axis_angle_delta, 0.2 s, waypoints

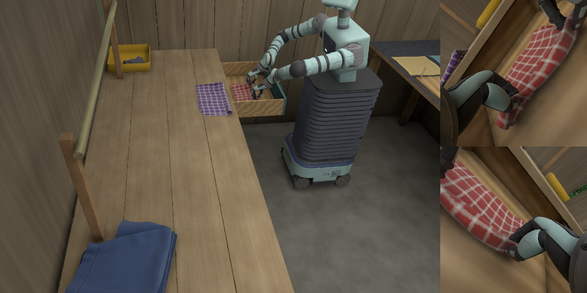R 527 -181 697, 4 0 -100, 100 -5 4, 0, tips 10 29 104, 17 41 105, 3 43 106. L 525 -9 696, 3 0 -100, -98 20 -3, 1, tips 13 -30 104, 18 -43 105, 3 -44 105. Base. Camera 1045 1801 1893, -12 -74 -66, -99 13 4

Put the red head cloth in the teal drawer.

right position: -0.1 0.0 0.0; gripper: 3.0; thumb: 0.3 -1.4 0.0; index: 0.0 2.2 0.0; middle: 0.0 1.6 0.0
left position: -0.1 0.0 0.1; gripper: 3.2; thumb: 0.0 1.5 0.0; index: 0.0 -2.0 0.0; middle: 0.0 -1.8 0.0
base: 0.0 0.0 0.0
